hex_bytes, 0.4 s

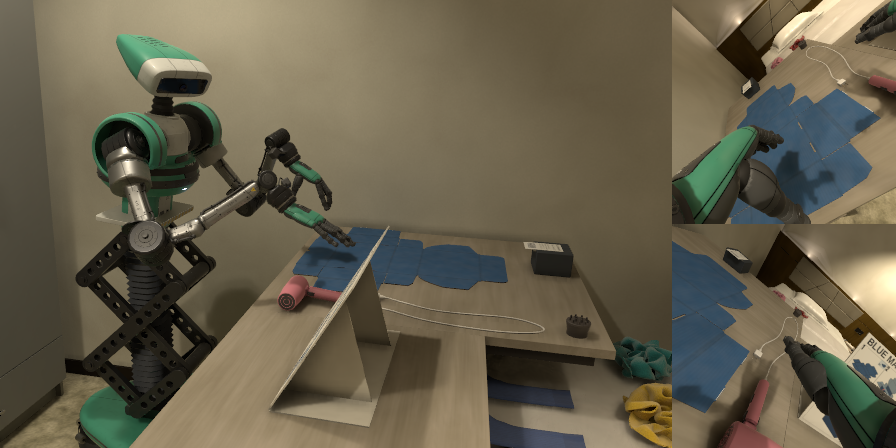R -38 521 1616, 13 99 -2, 97 -14 -22, 28, tips 55 104 75, 26 140 102, 4 153 102, -18 145 97, -39 119 90. L -70 473 1919, 0 100 0, -98 0 19, 96, tips 15 12 123, 21 -106 124, 4 -106 125, -13 -107 122, -28 -104 102. Base. Camera 1462, 1 27 96, 100 -3 0

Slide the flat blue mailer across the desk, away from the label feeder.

B99938A839E47FA7E9B4A8008008008008008008008008008008008007F98147E746C5A39677CE80E6FB000800800800800800800800800800800800800800800800800800800
